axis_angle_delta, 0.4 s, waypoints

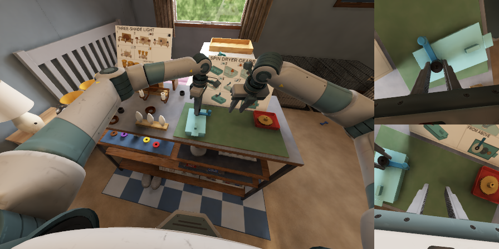R 628 -170 145, 33 5 -94, 13 -99 0, 42. L 674 19 77, 0 0 -100, -96 28 0, 30. Base. Camera 134 9 562, 66 9 -75, 13 -99 0

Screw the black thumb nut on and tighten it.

right position: 0.0 0.0 -0.1
left position: 0.0 0.1 -0.2; rotation: 0.00 0.00 -1.00 59.6; gripper: 0.0
base: 0.1 0.0 0.0
